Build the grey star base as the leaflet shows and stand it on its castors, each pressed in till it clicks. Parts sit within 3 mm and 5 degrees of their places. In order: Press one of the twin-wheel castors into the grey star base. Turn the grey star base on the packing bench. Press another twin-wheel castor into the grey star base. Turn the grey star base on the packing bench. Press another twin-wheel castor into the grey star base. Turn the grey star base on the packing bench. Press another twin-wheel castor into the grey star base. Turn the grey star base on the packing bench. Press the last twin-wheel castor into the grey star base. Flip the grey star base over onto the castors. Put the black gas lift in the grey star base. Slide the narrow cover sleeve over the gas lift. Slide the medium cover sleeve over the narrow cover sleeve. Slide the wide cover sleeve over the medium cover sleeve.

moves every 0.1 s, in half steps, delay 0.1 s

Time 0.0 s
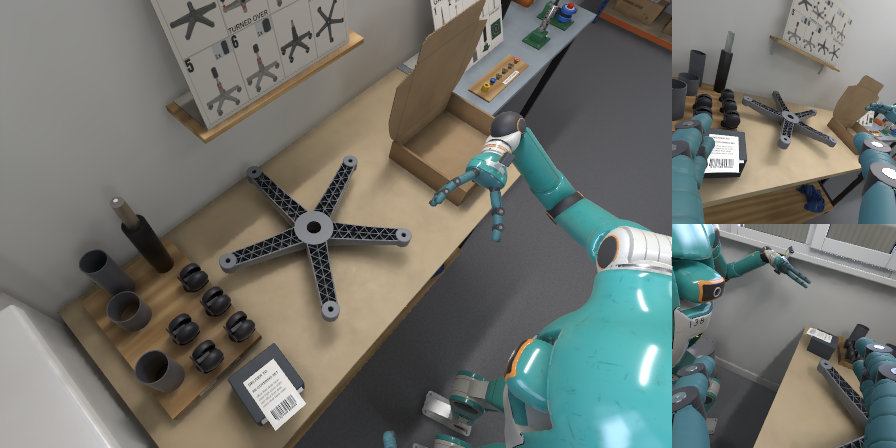C560 R576668355454524414413471539126t500425646i512574647m488574647e657700384 L509664247471515595588464532126t500575645i512426647m488426647e572694147

hold
B501500495
B503501482
B505501465
B507502451
B509502440
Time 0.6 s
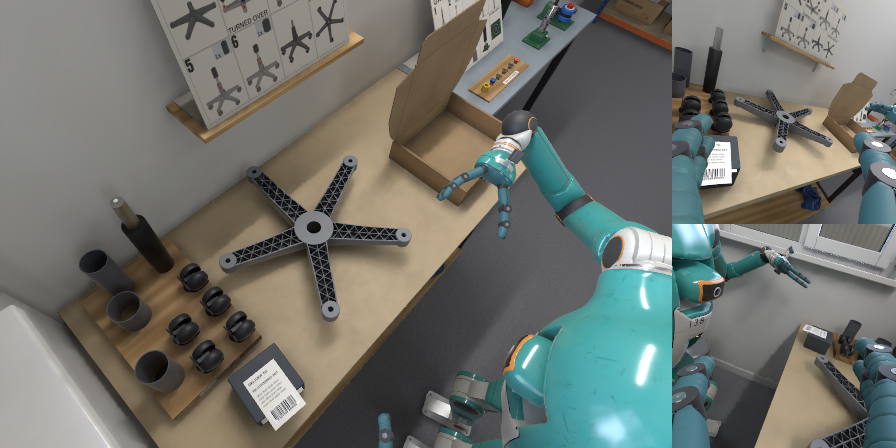C560 R581668358448524418416471546126t500425646i512574647m488574647e663700382 L507664256478515596590465526126t500575645i512426647m488426647e564694150

B510502435
B510502435
B509502440
B508502450
B506501464
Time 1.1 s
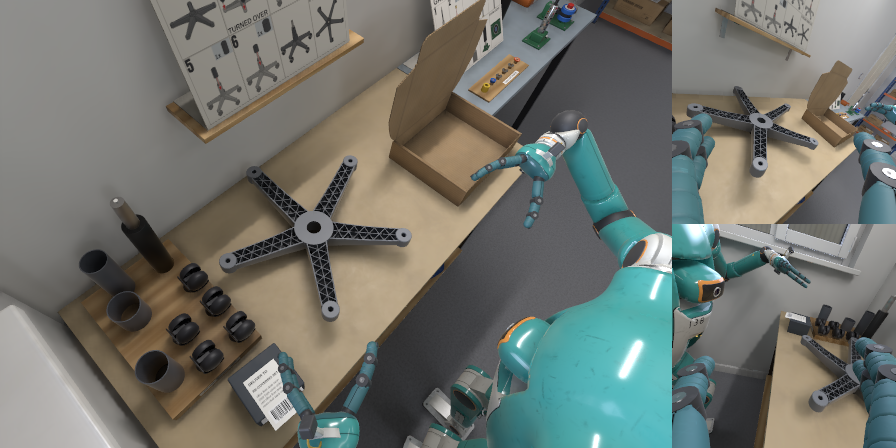C560 R601668368429524434430471565126t500425646i512574647m488574647e688700370 L504664289503515599593464502126t500575645i512426647m488426647e530694173

B503501480
hold
hold
hold
hold
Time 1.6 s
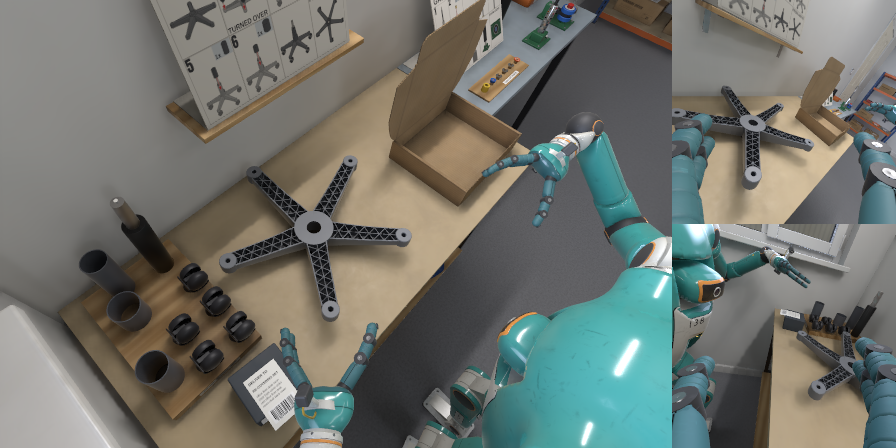C560 R604668369426524436432471568126t500425646i512574647m488574647e691700368 L504664293507515599593465499126t500575645i512426647m488426647e526694177

hold
hold
L501496502501500497500
L504490505505500490500
L505484509507502483500
L506478513510502478500e492502509
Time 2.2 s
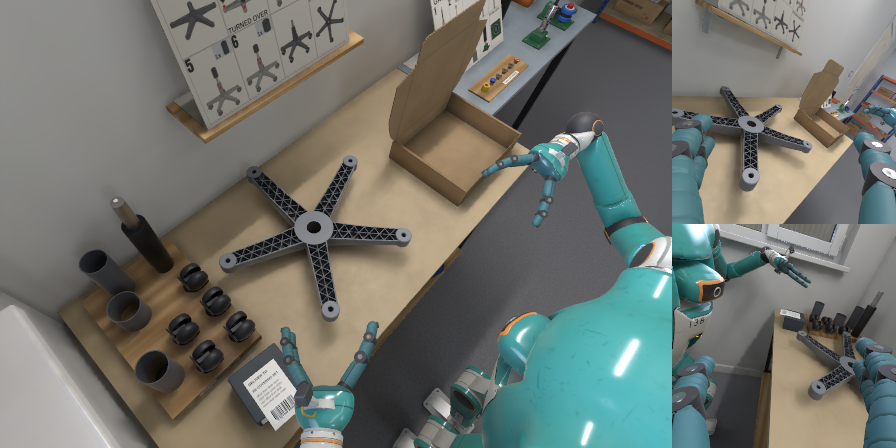C560 R604668369426524436432471568126t500425646i512574647m488574647e691700368 L504663293507513599592461498126t500575645i512426647m488426647e526695177

L509472514514502471500e492500509
L509464516518504463500e491504511
L510458518519506459500e488506516
L508452519521508452500e486508521
L506448519522510443500e486508523
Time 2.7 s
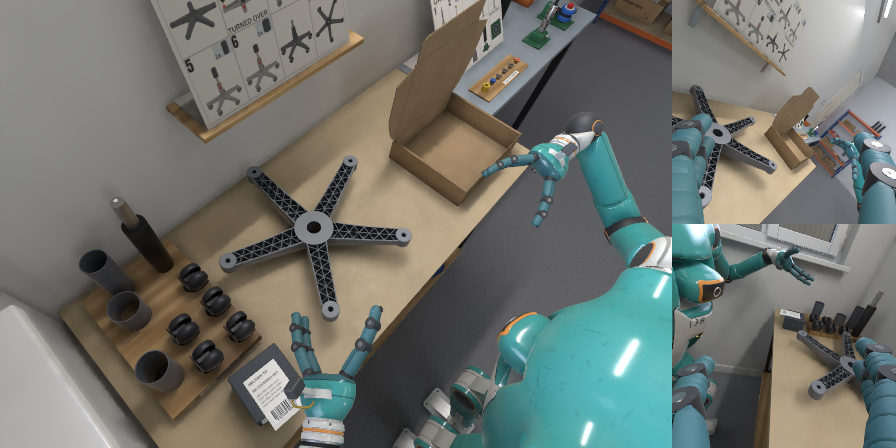C560 R604668369426524436432471568126t500425646i512574647m488574647e691700368 L507653298513494599573433486126t500575645i512426647m488426647e523696182

L502446518522512437500e484508524
L499442517523514432500e483508526
L495442516522518424500e480508529
L488442516523522420500e478506532
L480444517522526416500e479506534
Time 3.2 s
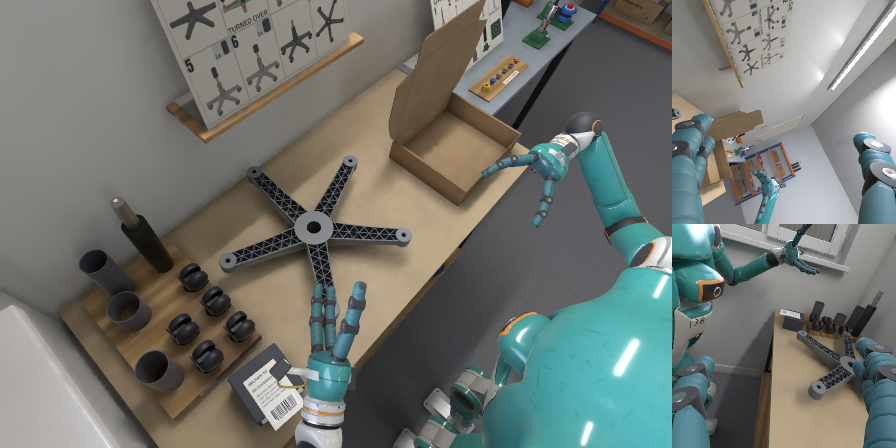C560 R604668369426524436432472568126t500425646i512574647m488574647e691701368 L507638302514468594521409465126t500575645i512426647m488426647e518697187

L474448517522528409500
L469456520520532404500
L462466524520536402500
L457474530519536400500
L454486535516538397500
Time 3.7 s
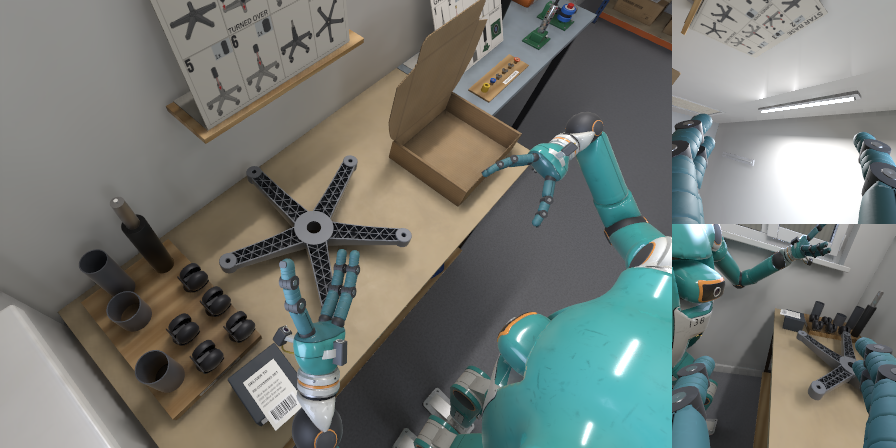C560 R604668369426524436432471568126t500425646i512574647m488574647e691700368 L499624307499444583435438457126t500575645i512426647m488426647e512698198

L456498541515540395500e475492539
L458512547515540393500e473488540
L458522548514538395500e476488539
L462530547513534400500e480488536
L468534546514530404500e481488533
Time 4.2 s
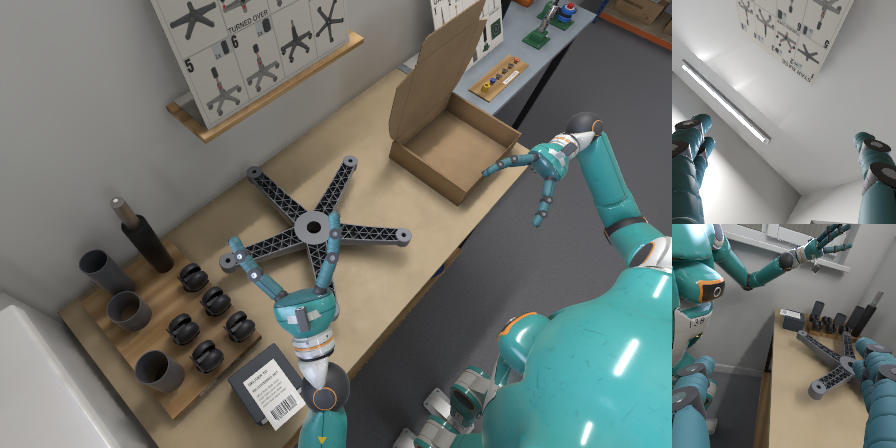C560 R604668369427524436432471568126t500425646i512574647m488574647e691700368 L486625319471448580406532488126t500575645i512426647m488426647e505696210

L474542546512528404500e481488533
L481548546512526404500e483486533
L487552546511520407500e483484533
L493554544509516409500e483482533
L498560542509512409500e483482533
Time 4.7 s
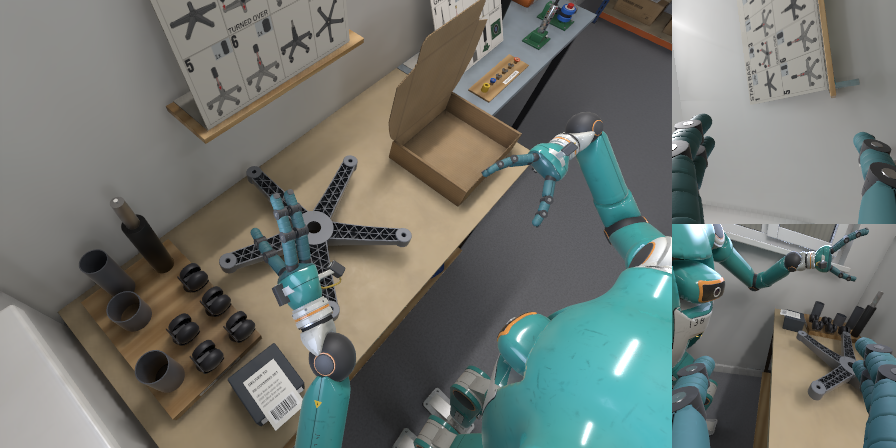C560 R604668369426524436432471568126t500425646i512574647m488574647e691700368 L479637332455473585470594514126t500575645i512426647m488426647e501693220

L504562539506508412500e484482530
L508562533504504417500e486480529
L513562529502498420500e488480529
L518562524501494422500e488480529
L522558518499492429500e488480529
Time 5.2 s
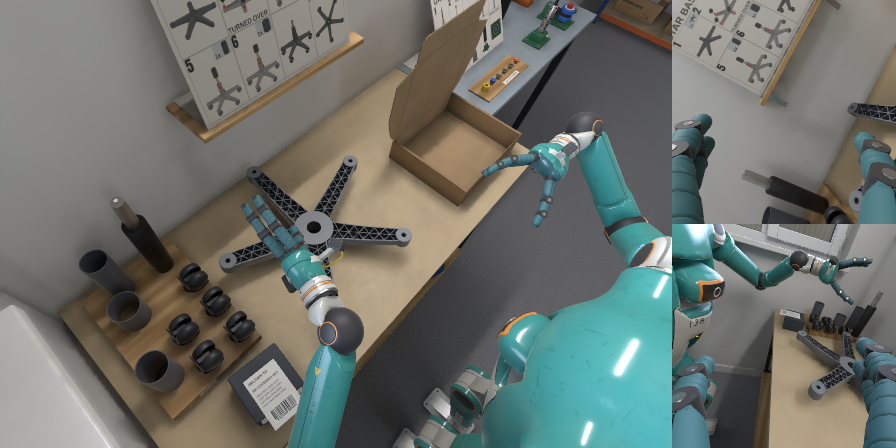C560 R604668369426524436432471568126t500425646i512574647m488574647e691700368 L480655343452508587549585520126t500575645i512426647m488426647e497689228

L523556514496488434500e489482526
L522550510496486439500e491480526
L523546506495484445500e491482524
L523546501493484450500e492484521
L523540499492482454500e494484521
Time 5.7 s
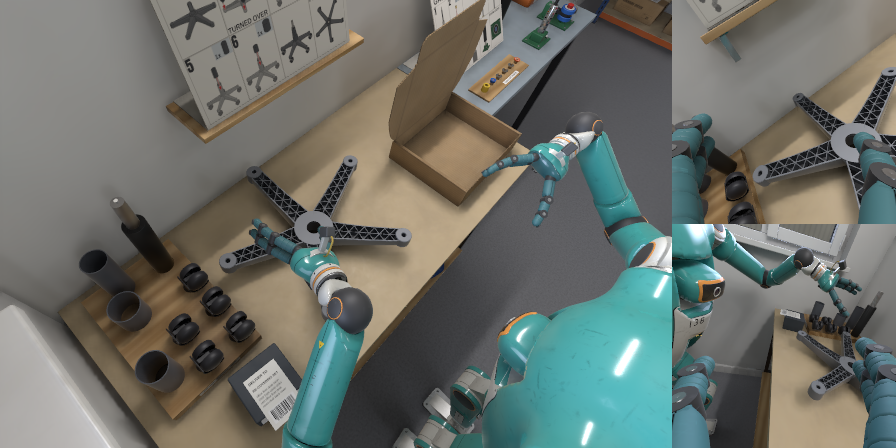C560 R604668369427524436432472568126t500425646i512574647m488574647e691700368 L486671346456539581587542527126t500575645i512426647m488426647e495684235

L522532495492482461500e495484518
L519532494492484467500e495486516
L517528493493484471500e494488514
L515522493492486475500e495488512
L513516494494488481500e497488511
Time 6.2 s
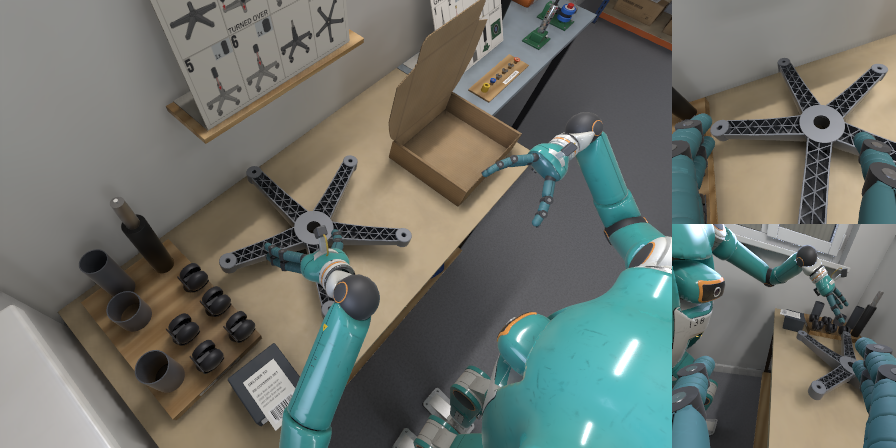C560 R604668369426524436432472568126t500425646i512574647m488574647e691701368 L493682344462561570591509541126t500575645i512426647m488426647e493680241

L511514495495488485500e499492509
L506512494495492489500e498496507
L505506496496494493500e499496504
L503506497498496494500
hold
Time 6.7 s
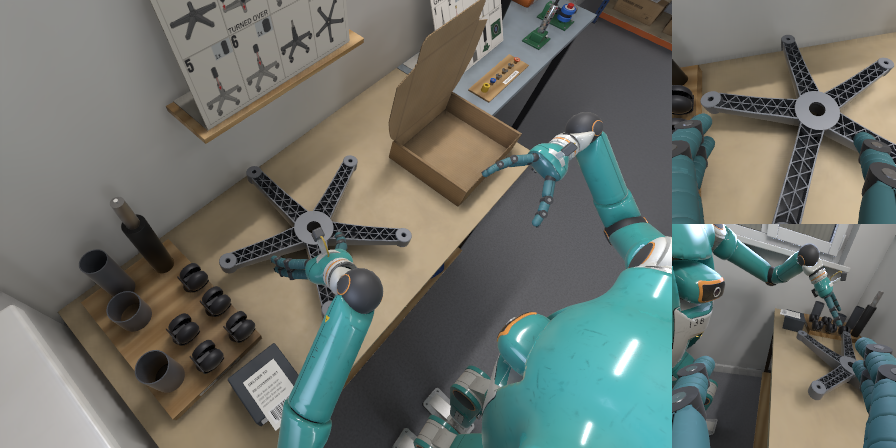C560 R604668369426524436432471568126t500425646i512574647m488574647e691700368 L495685343464568564588501548126t500575645i512426647m488426647e493679242

L500502500
hold
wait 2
R497498499
R491496499499500503500
R484494497497500505500e495502504
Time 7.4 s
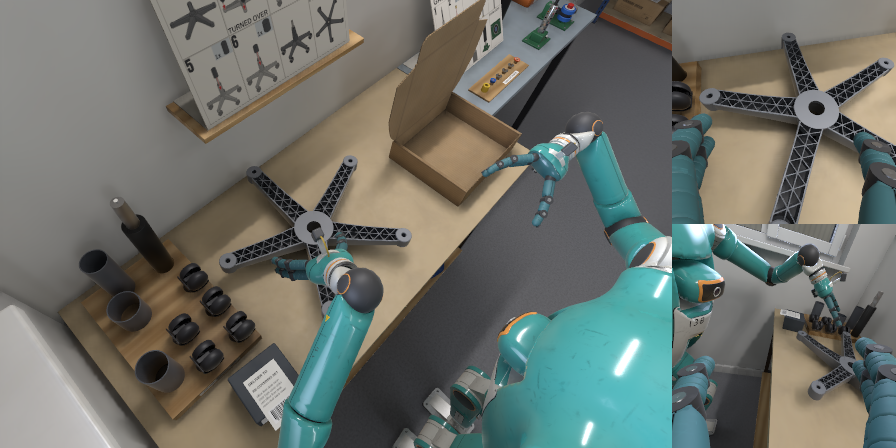C560 R604668369426524436432471568126t500425646i512574647m488574647e691700368 L495686343465568564587500549126t500575645i512426647m488426647e493679242

R475490495496500508500e495500506
R467484494494502508500e490500507
R460480492491502511500e486500509
R453480490490502514500e486500509
R448476487490502514500e483500512
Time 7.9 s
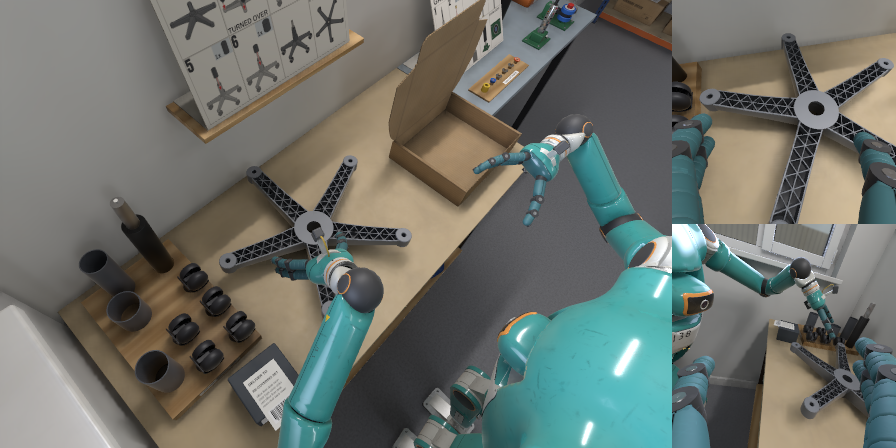C560 R596664368425515436435470570126t500425646i512574647m488574647e688700370 L495685343464568564587500549126t500575645i512426647m488426647e493679242

R443472484488504514500e479500513
R436472484484506515500e479500513
R434470483483506518500e478498515
R431468481482506516500e474498517
R431470481479508515500e471498515
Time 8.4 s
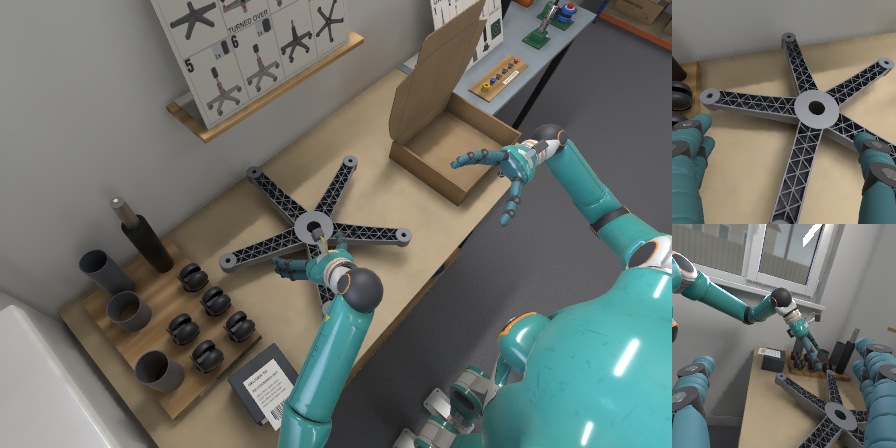C560 R578655363422493438442471576126t500425646i512574647m488574647e680700375 L495686343465568564587500549126t500575645i512426647m488426647e493679242

R431472481478510515500e473496515
R430476482477512513500e471496515
R430482482478514509500e470494518
R431488481477516507500e470492518
R435494485476518505500e470490518
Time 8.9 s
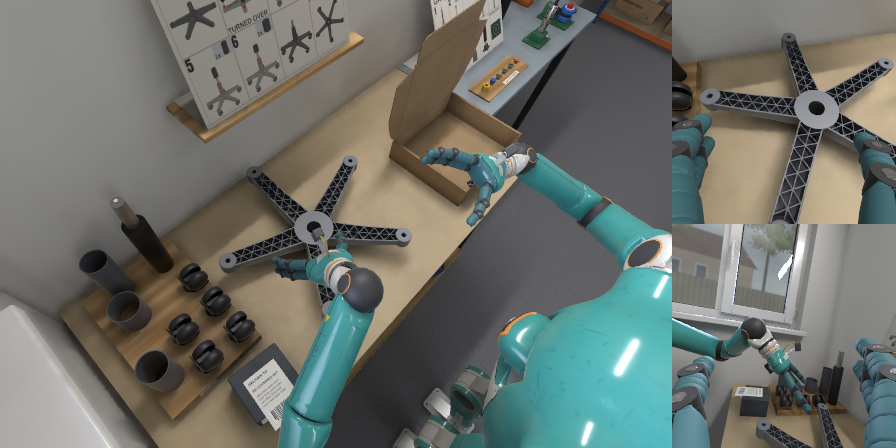C560 R560648358419474448452481586126t500425646i512574647m488574647e673698379 L495686343464568564587500549126t500575645i512426647m488426647e493679242

R437500486476518503500e469488516
R440512487477520499500e469488516
R445520490480522496500
R450530493481524493500
R456536495482526491500
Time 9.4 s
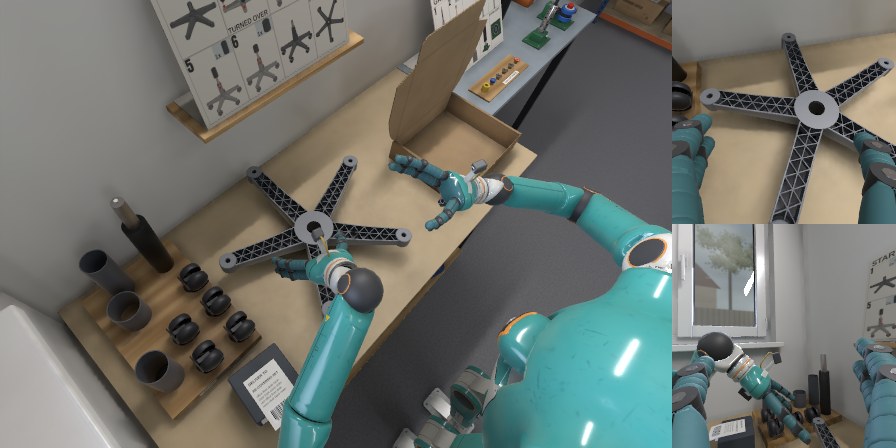C560 R542650355412464470468500595126t500425646i512574647m488574647e664696383 L495686343465568564587500549126t500575645i512426647m488426647e493679242

R464546499485526486500
R471554503489526485500
R478558505491528484500
R485562507492528481500e473482513
R495562510494528481500e476474516
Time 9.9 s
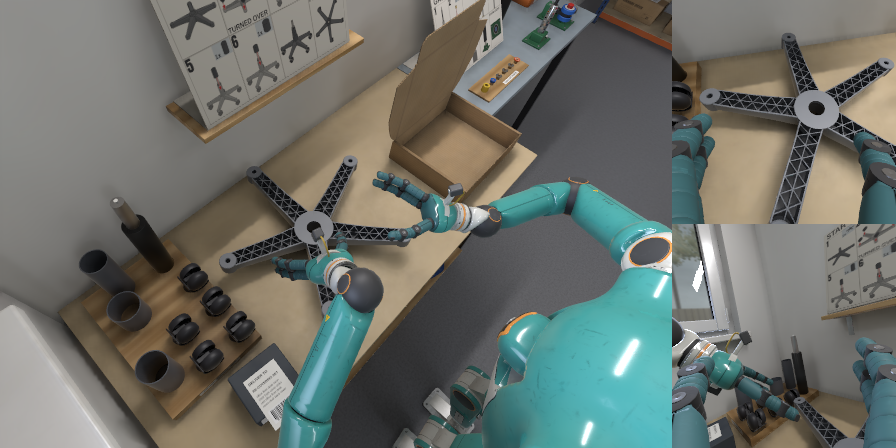C560 R533663356404473498494515599126t500425646i512574647m488574647e657692387 L495686343464568564587500549126t500575645i512426647m488426647e493679242

R502564514496528480500e477478513
R509562514500528481500e478480511
R515560516502526480500e480480510
R520554517503526482500e482482510
R522550518503524482500e483486507
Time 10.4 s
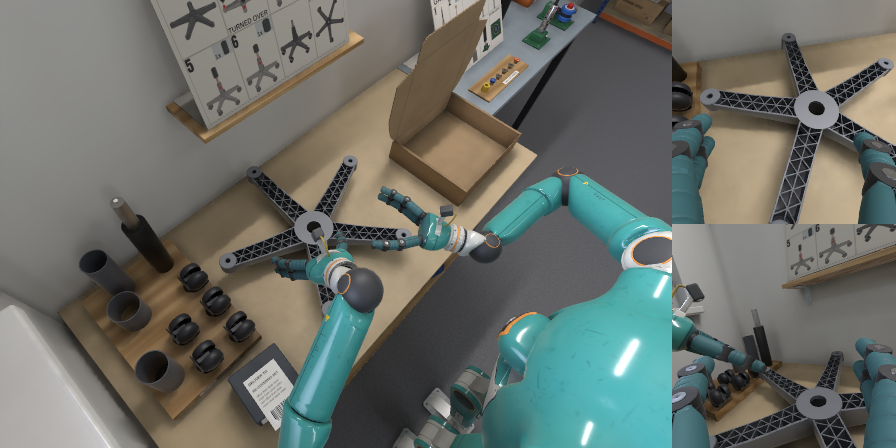C560 R534681359403490524522516596126t500425646i512574647m488574647e651686390 L495685343464568564587500549126t500575645i512426647m488426647e493679242

R525544519505522484500e485484507
R527540519505520484500e488486508
R526532517506518486500e489488505
R526528515505516488500e491490505
R521522514503514491500e492490502
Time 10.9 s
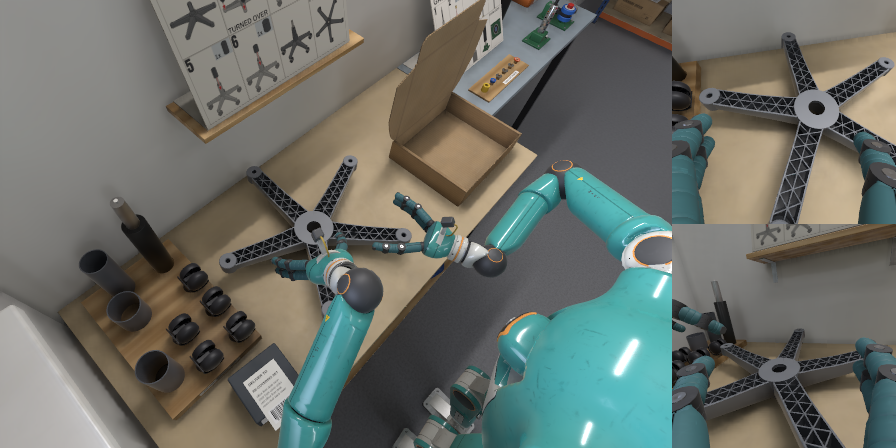C560 R542694366410503544544505590126t500425646i512574647m488574647e647681393 L495685343465568564587500549126t500575645i512426647m488426647e493679242

R518518509504510492500e494494502
R513512507505508494500e494496502
R508508506e496498501
hold
hold
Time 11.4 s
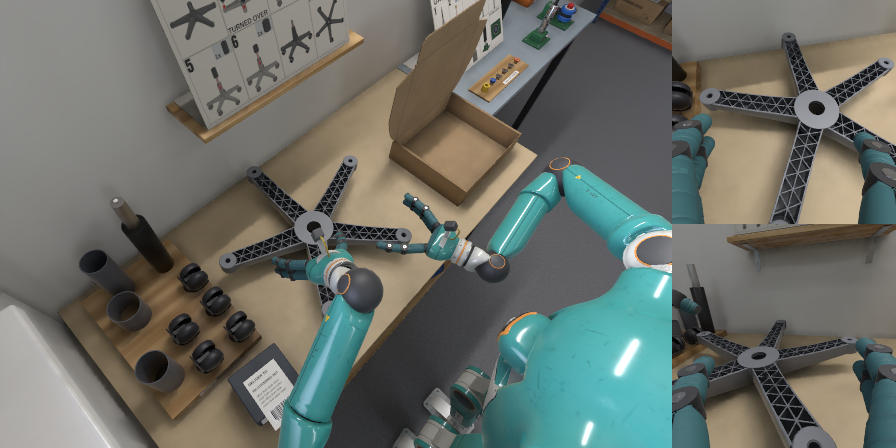C560 R546698368414507551551500586126t500425646i512574647m488574647e646680393 L495686343465568564587500549126t500575645i512426647m488426647e493679242

R500500500
hold
hold
Le506512505
Le520538517
Le531558526
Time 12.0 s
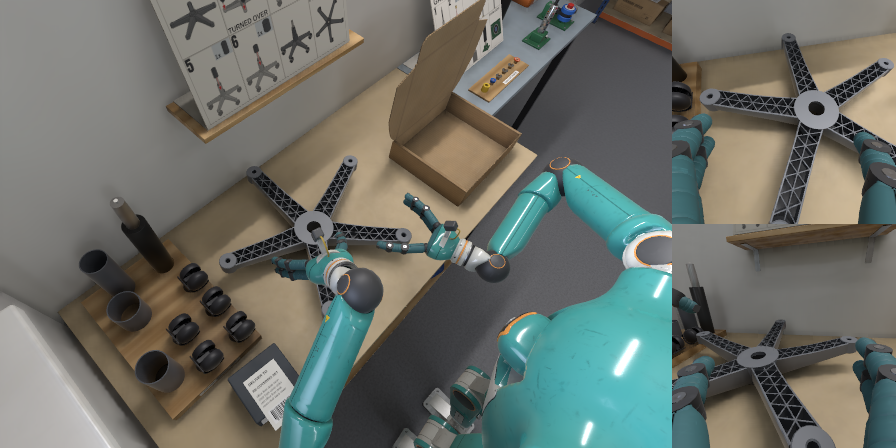C560 R546698368414507550551500586126t500425646i512574647m488574647e646680393 L495685343464568564587500549126t500575645i512426647m488426647e493680243

L501500502e539560530
Le542556533
Le547554536
Le549552535
Le552546538
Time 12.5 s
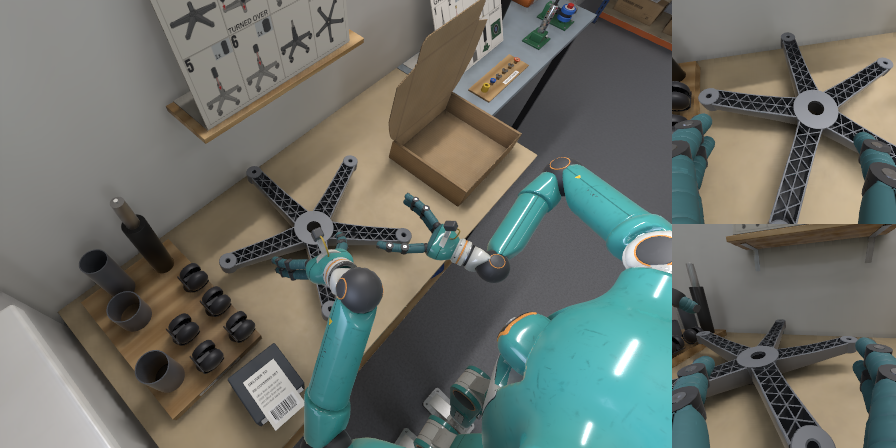C560 R546698368414507551551500586126t500425646i512574647m488574647e646680393 L495685343465568564587499548126t500575645i512426647m488426647e507698253

L502502499e541532529
Le519514515
hold
hold
hold
hold
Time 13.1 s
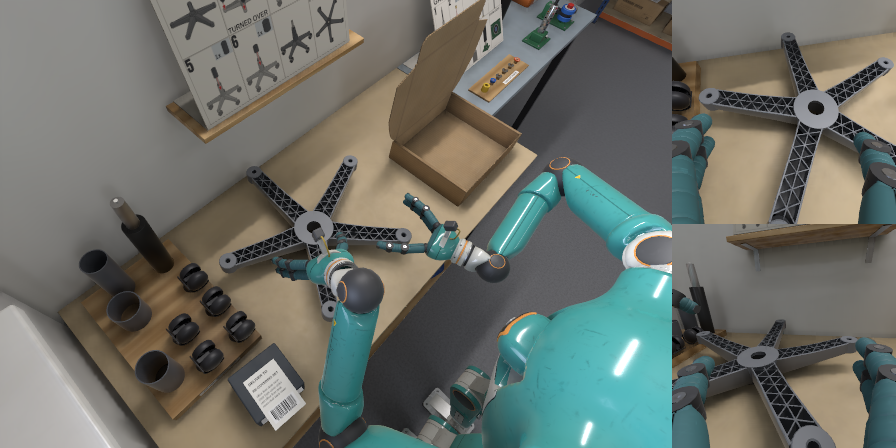C560 R546698368414507550551500586126t500425646i512574647m488574647e646680393 L495686343464568564587500549126t500575645i512426647m488426647e512702257

Re508516493
Re526540482
Re535556472
R502500499e537560465
Re536562460
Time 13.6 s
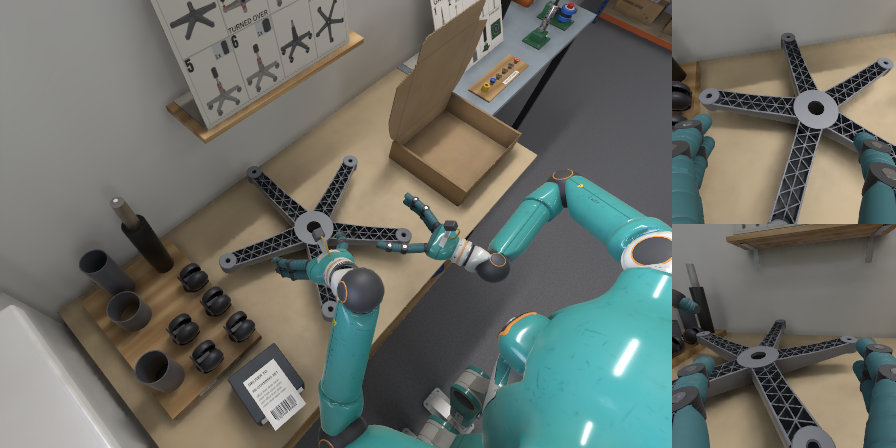C560 R546698368414507551551500586126t500425646i512574647m488574647e651688390 L495686343464568564587500549126t500575645i512426647m488426647e512702257

R499500498500500500500e534562454
Re530562449
Re529560445
Re527560439
R500502500e522558435
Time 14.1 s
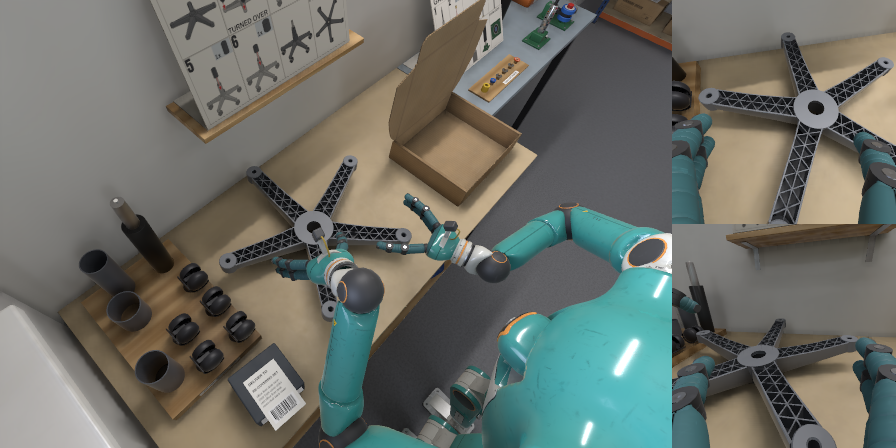C560 R546697368414507551551500586126t500425646i512574647m488574647e660705377 L495686343464568564587500549126t500575645i512426647m488426647e512702257

R502502499e516546443
Re509524468
hold
hold
hold
R506506498t500508500i500492500m500492500 L489502491500498500500t500492500i500509500m500509500
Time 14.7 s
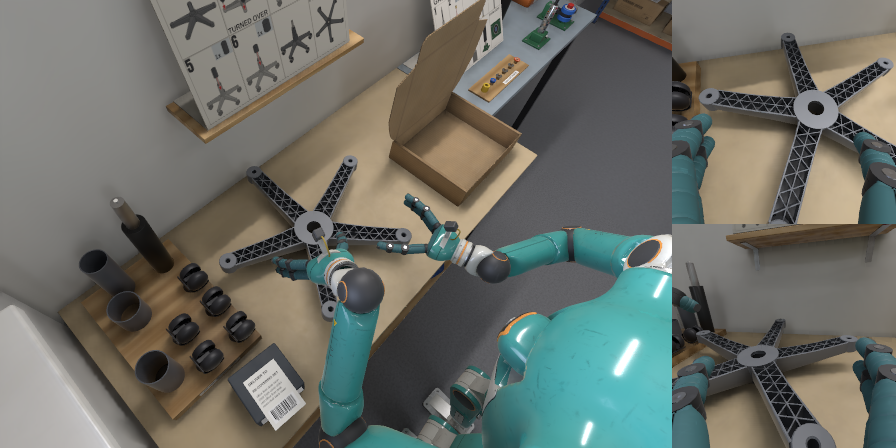C560 R546698368414507551551500586126t500425646i512574647m488574647e663714365 L495686343464568564587500549126t500575645i512426647m488426647e512702257

R513512494t500512500i500488500m500488500 L480502483500496500500t500488500i500512500m500512500
R514514491t500511500i500489500m500489500 L476502478500494500500t500489500i500511500m500511500
R514516491t500509499i500490499m500490499 L476502476500492500500t500491500i500511500m500511500
R517516493t500507500i500489500m500489500 L468504470500490500500t500493500i500511500m500511500
R519518492t500506500i500489500m500489500 L460506464500488500500t500494500i500511500m500511500
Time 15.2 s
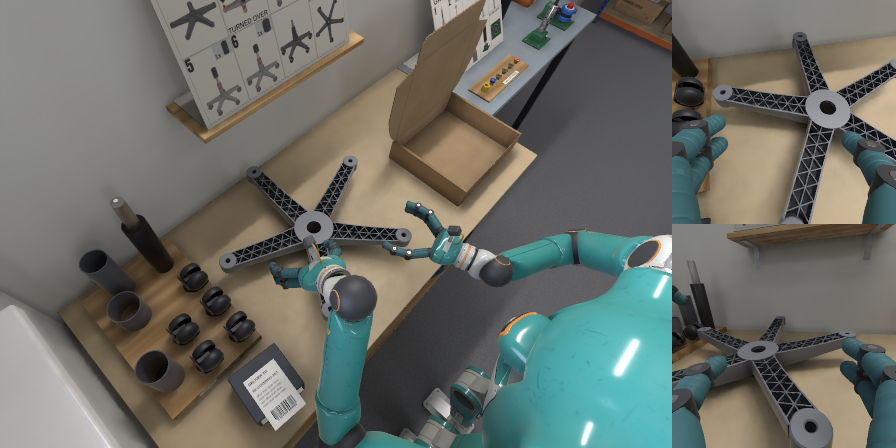C560 R549700366414507551551500586105t500438646i512560647m488560647e667715363 L490686338462568562585500553105t500562646i512440647m488440647e511703253

R522522489t500506500i500488500m500488500 L456506459500488500500t500494500i500511500m500511500
R525526486t500507500i500489500m500489500 L456506459498488501500t500494500i500511500m500511500
R527528487t500507500i500489500m500489500 L455506457500488500500t500493500i500510500m500510500
R527528487t500508500i500488500m500488500 L453506456500486500500t500492500i500504500m500504500e493500464
R527528487501500497500t500509500i500488500m500488500 L453508456500486500500t500491500i500504500m500504500e491498465
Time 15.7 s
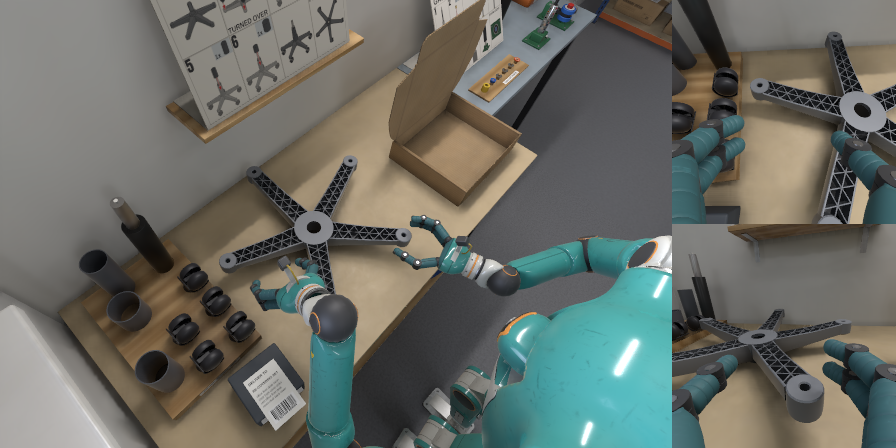C560 R555707364414507551551500586078t500448646i512543647m488543647e675716359 L478688327455568558579500562078t500552646i512457647m488457647e510704245

R526528488t500509500i500488500m500488500 L453508458500486500500t500491500
R524528488t500509500i500488500m500488500 L453510458500486500500t500495499i500508499m500508499
R524526488t500510500i500487500m500487500 L456510459501488502500t500501500i500501500m500501500
R524528488t500512500i500487500m500487500 L465518467498490501500t500495499i500503499m500503499
R522528489t500512500i500493500m500493500 L471524475498492501500t500498500i500497500m500497500
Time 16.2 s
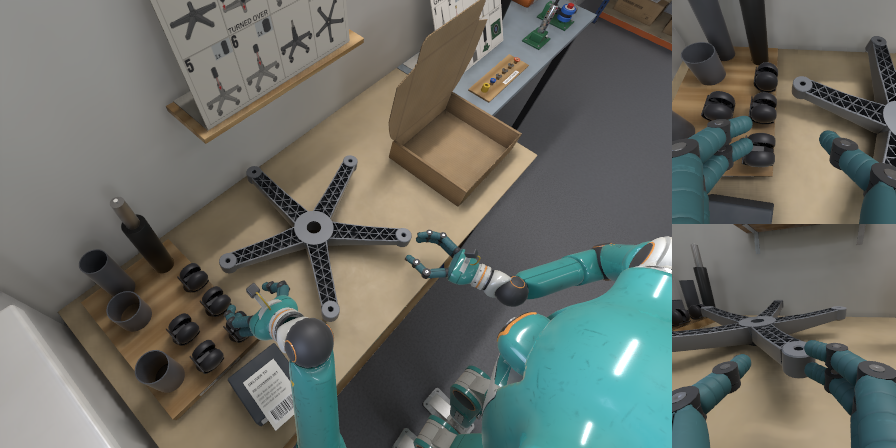C560 R562714360414507551551500586046t500462646i512525647m488525647e684715353 L465690315448568552570500571062t500543646i512463646m488463646e509705236

R517522493t500513500i500494500m500494500 L480530481500494500500i500498500m500498500
R511520495t500513500i500496500m500496500 L485534486500494500500
R507518496t500504499i500496499m500496499 L491532492
R507516496t500513495i500488496m500488496 L495528497
R505514496t500503499i500498499m500498499 L497524499
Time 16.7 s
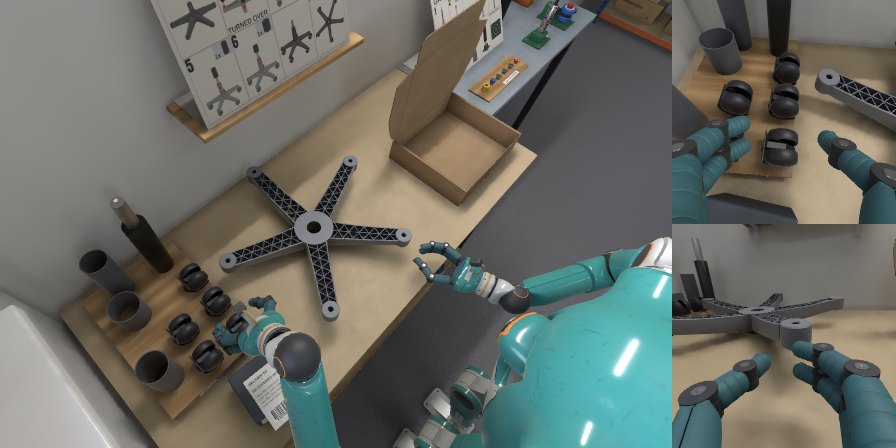C560 R567721358414507551551499586019t500479646i512515647m488515647e689715349 L459698311445569548566500575062t500541646i512461646m488461646e512708231

R503514497t500512496i500493497m500493497 L500522500
R502508499t500498502i500505502m500505502 L502514499
Rt500501500i500500501m500500501
Rt500496503i500505502m500505502 L500500500
hold
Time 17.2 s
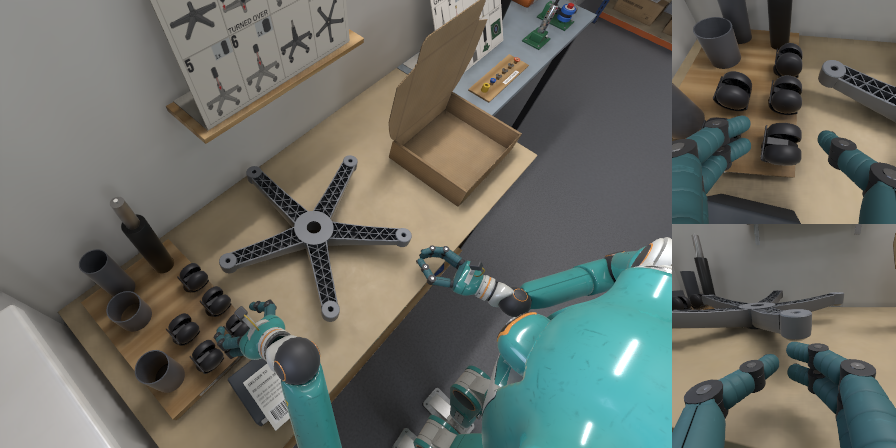C560 R567723357414507551551500586008t500486644i512511646m488511646e690715348 L459703310445568548566500575062t500541646i512461646m488461647e515710229

L500504500
L499518503500498500500
Ri500501500m500501500 L497534503500496500500e514510490
L495548504500496500500e517514488
L494552506e520516492
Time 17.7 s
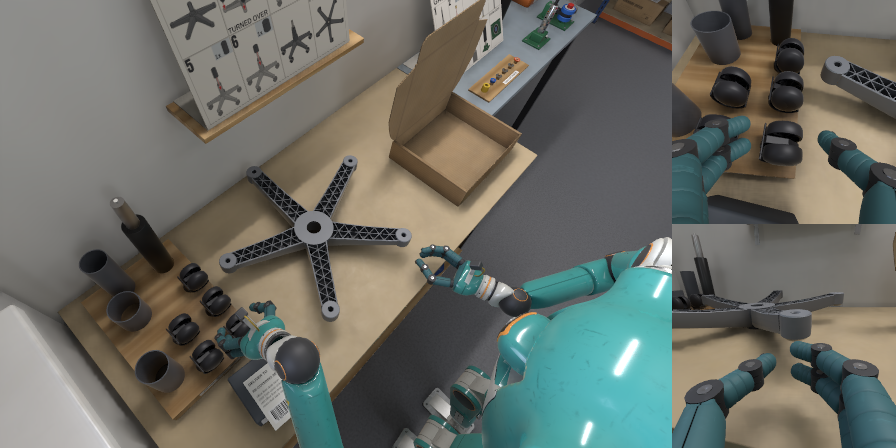C560 R567723358414507551551500586013t500484646i512514646m488514646e690715348 L459707311444568547565500576062t500541646i512461646m488461647e516711229

L495550506500498500500e519516494
L495538506
L495534504
R500500500 L497526503
L498516501
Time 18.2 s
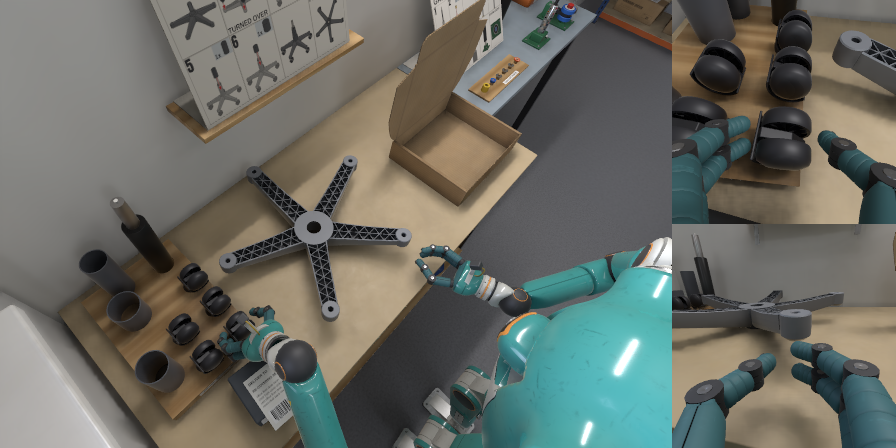C560 R567723358414507551551500586013t500484646i512514646m488514646e690715348 L457719312444568546564500577062t500541646i512461646m488461647e521715227

hold
hold
hold
Lt500495500i500505500m500505500
hold
Lt500495500i500505500m500505500
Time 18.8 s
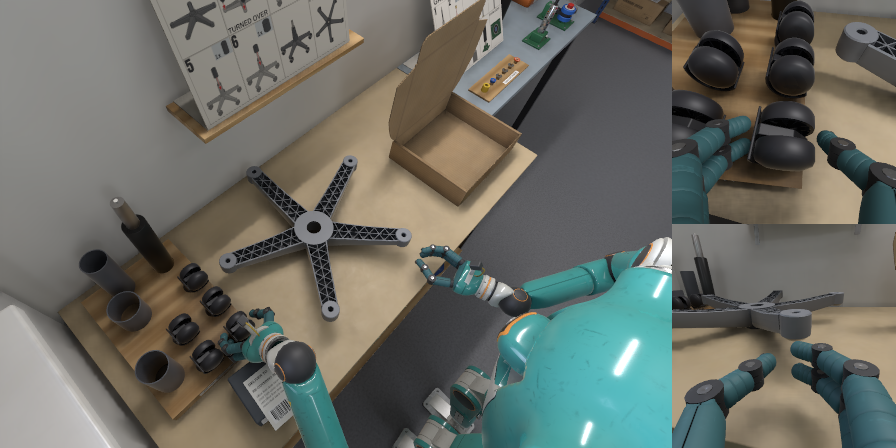C560 R567723357414507551551500586013t500484646i512514646m488514646e690715348 L457721312444568546564500577058t500538646i512463647m488463647e521715227

Lt500495500i500505500m500505500
Lt500495500i500505500m500505500
Lt500495500i500505500m500501500
Lt500494498i500504499m500504499
Lt500480494i500515496m500515496
